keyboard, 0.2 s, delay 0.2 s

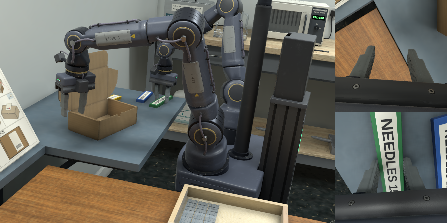R 29 603 1833, 1 100 0, -91 1 41, 35. L -247 481 1274, -7 100 4, 73 2 68, 50. Base. Camera 617, 3 34 94, 100 -9 0

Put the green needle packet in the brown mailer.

R> a1 r42 s3 x4
